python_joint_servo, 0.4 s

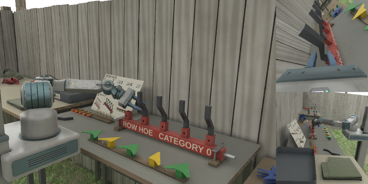R joints -63 94 -87 111 55 29 89, 600 -106 180, 33 -85 -40, -77 0 -64, 35. Torso joints 523. Base. Camera -414 -930 552, 75 63 -22, 65 -76 2
arm.servo_j([-1.102, 1.643, -1.510, 1.943, 0.956, 0.514, 1.554])
arm.gripper.move(0.035)
torso.move(0.523)
base.move(0.000, 0.000, 0.000)

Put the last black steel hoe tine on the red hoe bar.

arm.servo_j([-1.219, 1.519, -1.498, 1.992, 0.929, 0.575, 1.487])
